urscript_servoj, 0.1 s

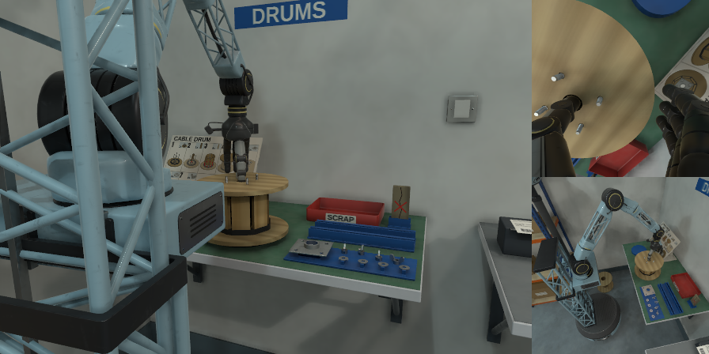R joints -17 37 -14 100 13 43 -31, 747 85 1004, 4 2 -100, 89 46 4, 134, tips 0 -80 176, 30 76 179, 0 77 178, -30 77 179. Torso joints 565. Base. Camera -392 -371 1231, 93 30 -20, 30 -95 -1
servoj([-0.2969, 0.6438, -0.2428, 1.7414, 0.2323, 0.7446, -0.5424])
rq_move(30)
set_thumb([0.000, -0.080, 0.176])
set_index([0.030, 0.076, 0.179])
set_middle([0.000, 0.077, 0.178])
set_ring([-0.030, 0.077, 0.179])
set_torso([0.565])
set_base([0.000, 0.000, 0.0000])

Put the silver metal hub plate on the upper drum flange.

servoj([-0.2822, 0.5763, -0.2642, 1.7752, 0.2171, 0.7855, -0.5319])
rq_move(29)
set_index([0.030, 0.076, 0.178])
set_middle([0.000, 0.078, 0.178])
set_ring([-0.030, 0.078, 0.179])
set_base([0.000, 0.000, -0.0001])
